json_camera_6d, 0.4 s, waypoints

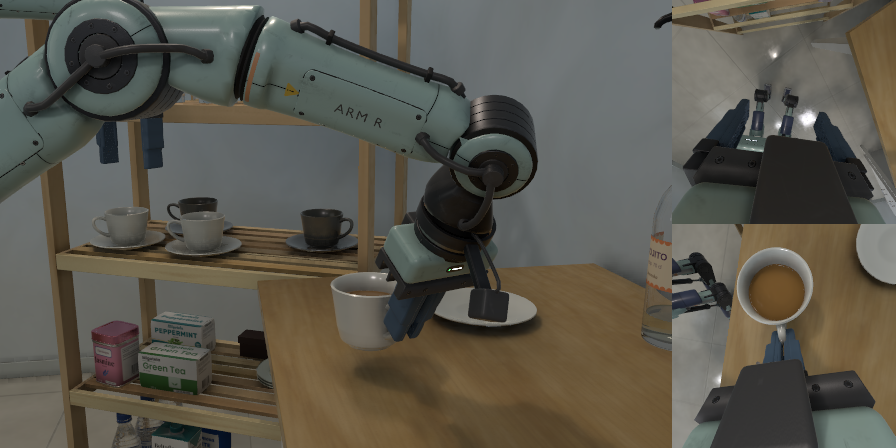R 69 100 656, -25 72 64, 88 -10 46, 7. L -312 -101 977, 0 98 22, 82 13 -56, 94. Camera 320, 0 -98 -22
{"right": {"position": [0.069, 0.100, 0.656], "rotation": [-0.400, -0.683, 0.612, 0.882, -0.105, 0.459], "gripper": 0.007}, "left": {"position": [-0.312, -0.101, 0.977], "rotation": [0.576, -0.179, 0.798, 0.818, 0.126, -0.562], "gripper": 0.094}}

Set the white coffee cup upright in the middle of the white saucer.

{"right": {"position": [0.123, 0.067, 0.739], "rotation": [0.027, -0.711, 0.703, 1.000, 0.010, -0.028], "gripper": 0.000}, "left": {"position": [-0.312, -0.101, 0.977], "rotation": [0.576, -0.179, 0.798, 0.818, 0.126, -0.562], "gripper": 0.094}}
